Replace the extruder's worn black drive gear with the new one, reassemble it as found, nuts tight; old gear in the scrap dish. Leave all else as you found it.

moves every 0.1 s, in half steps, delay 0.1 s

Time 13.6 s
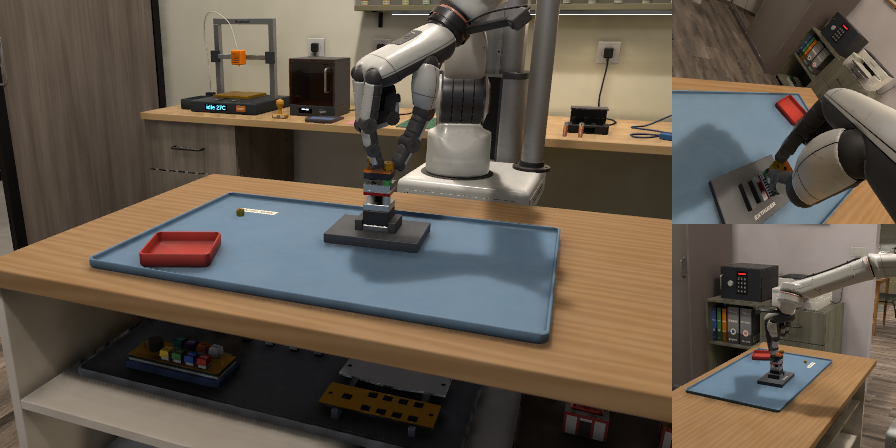C518 R517545471490599497407490466003t523548676i523581678m510564589r486560580l469560572e568455588

R496500502498484498500
R496500502500490498500
R498500502500496500500
hold
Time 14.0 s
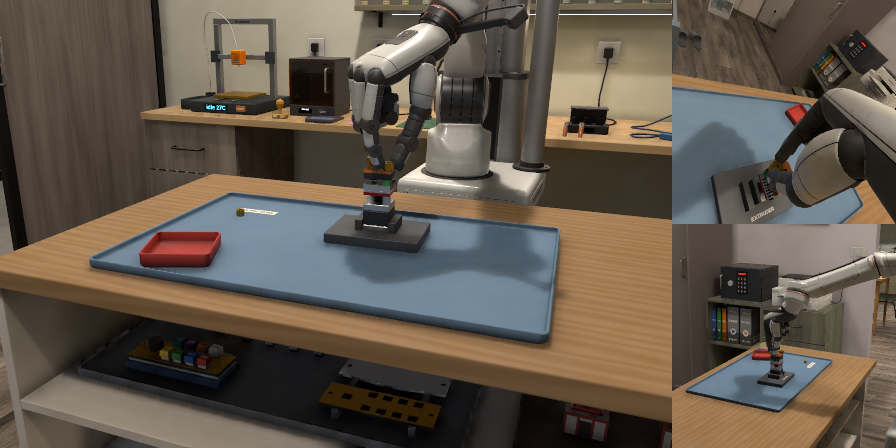C518 R517545471491599495413490453003t523548676i523581678m510564589r486560580l469560572e568454592

hold
Rt500513496i502488496
Rt500505499i501496499
Rt500499500i500501500
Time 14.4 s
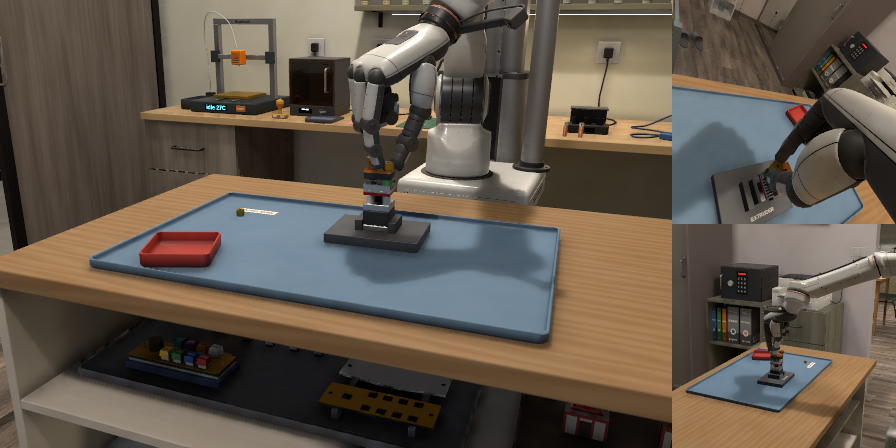C518 R517545471491599495413490452003t523548676i523581678m510564589r486560580l469560572e568454592

Rt500499500i500501500
Rt500499500i500502500
Rt500498500i500502500
Rt500495500i499507500m500499502r500499502l500499502
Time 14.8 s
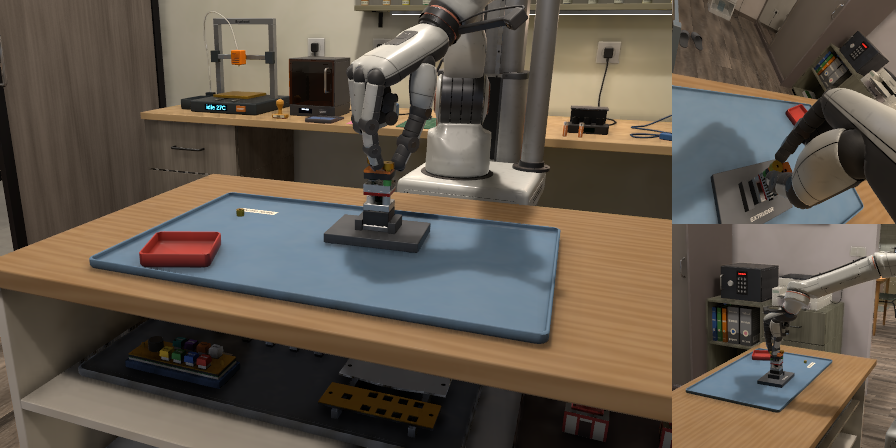C518 R517545471491599495413490452006t523546677i523583678m510564589r486560580l469560572e568454592

Rt499488500i499513500m500500503r500496504
Rt499488500i499514500m499499510r500498508l501498505
Rt499493500i499510500m499499507r500499506l502497508
Rm500496507r500500504l501498507
